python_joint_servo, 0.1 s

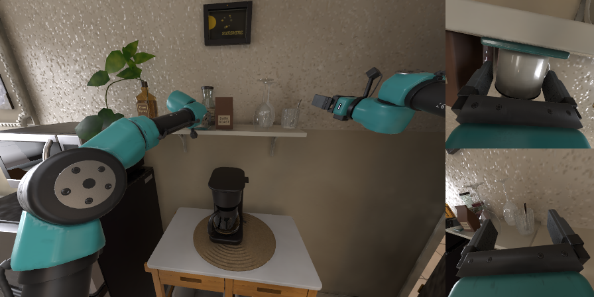R joints -3 12 62 65 26 101, 687 -316 1547, 89 40 22, 41 -91 0, 94. L joints -21 26 64 -45 31 -153, 787 204 1466, 93 -9 -35, 10 99 1, 91. Camera 63 10 1546, 95 10 -31, 11 -99 0
right.servo_j([-0.061, 0.206, 1.088, 1.134, 0.447, 1.762])
right.gripper.move(0.094)
left.servo_j([-0.358, 0.456, 1.109, -0.779, 0.534, -2.672])
left.gripper.move(0.091)

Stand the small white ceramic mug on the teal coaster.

left.servo_j([-0.359, 0.444, 1.130, -0.790, 0.528, -2.659])
